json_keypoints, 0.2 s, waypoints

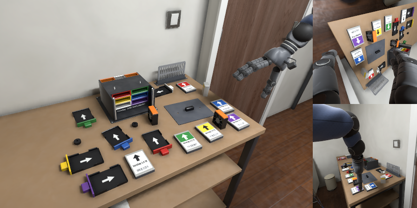R 638 -487 972, 18 52 -83, 31 77 55, 152, tips 0 -92 177, 15 90 178, -15 90 178. Base. Camera 187 274 1388, 70 -44 -56, -51 -86 4
{"arm": {"points": [616.8, -549.6, 1071.5, 611.3, -553.3, 923.9, 664.7, -420.0, 1019.1], "thumb": [0.0, -91.8, 176.7], "index": [15.2, 90.2, 178.2], "middle": [-15.2, 90.2, 178.2]}, "base": [0.0, 0.0, 0.000]}

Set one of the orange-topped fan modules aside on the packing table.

{"arm": {"points": [633.5, -526.4, 1061.9, 626.1, -532.5, 914.5, 674.9, -395.6, 1007.1], "thumb": [0.0, -91.7, 176.7], "index": [15.2, 90.1, 178.2], "middle": [-15.2, 90.1, 178.2]}, "base": [0.1, 0.0, 0.000]}
